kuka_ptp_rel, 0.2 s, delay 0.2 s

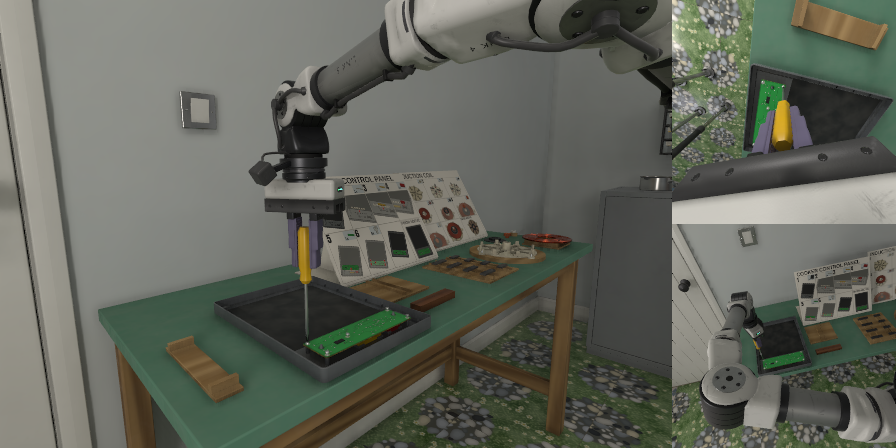R joints -57 108 100 93 72 79 -123, 775 99 158, 1 -1 -100, 100 0 1, 19. Torso joints 606. Base. Camera 529 595 299, 36 -92 -16, -93 -37 -2

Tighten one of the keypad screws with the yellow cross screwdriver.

PTP_REL {A1 -0.40, A2 -1.58, A3 -1.56, A4 0.11, A5 1.66, A6 1.69, A7 25.44}
GRIP(9.3)
